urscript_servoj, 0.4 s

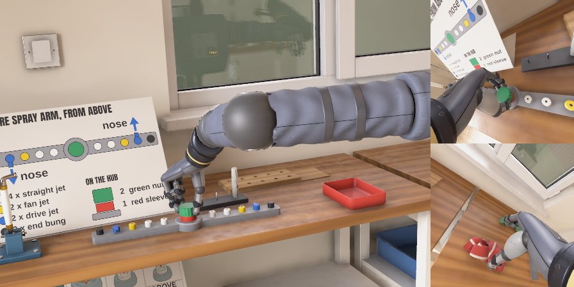R joints 86 40 -62 108 -119 98 -122, 558 -157 1052, 0 0 -100, 100 0 0, 96, tips 15 -12 123, 21 106 124, 4 106 125, -13 107 122, -28 104 102. L joints 75 91 -89 92 58 -51 57, 476 621 846, 0 0 -100, -76 -65 0, 31, tips 16 -23 124, 24 -69 125, 6 -69 124, -10 -43 56, -22 -42 51. Torso joints 620. Base. Camera -806 761 1314, 96 -16 -24, -18 -98 -6
servoj([1.5034, 0.6966, -1.0779, 1.8881, -2.0770, 1.7167, -2.1233]) # right
rq_move(0) # right
set_thumb([0.015, -0.012, 0.123]) # right
set_index([0.021, 0.106, 0.124]) # right
set_middle([0.004, 0.106, 0.125]) # right
set_ring([-0.013, 0.107, 0.122]) # right
set_little([-0.028, 0.104, 0.102]) # right
servoj([1.3086, 1.5800, -1.5581, 1.6088, 1.0186, -0.8909, 0.9889]) # left
rq_move(172) # left
set_thumb([0.016, -0.023, 0.124]) # left
set_index([0.024, -0.069, 0.125]) # left
set_middle([0.006, -0.069, 0.124]) # left
set_ring([-0.010, -0.043, 0.056]) # left
set_little([-0.022, -0.042, 0.051]) # left
set_torso([0.620])
set_base([0.000, 0.000, 0.0000])

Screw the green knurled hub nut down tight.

servoj([1.5049, 0.6910, -1.0800, 1.8818, -2.0784, 1.7173, -2.1246]) # right
servoj([1.2787, 1.6069, -1.5590, 1.5324, 1.3009, -0.6937, 0.4814]) # left
rq_move(212) # left
set_thumb([0.019, -0.063, 0.107]) # left
set_index([0.021, -0.049, 0.119]) # left
set_middle([0.006, -0.050, 0.117]) # left
set_ring([-0.010, -0.042, 0.056]) # left
set_base([0.000, 0.000, 0.0002])
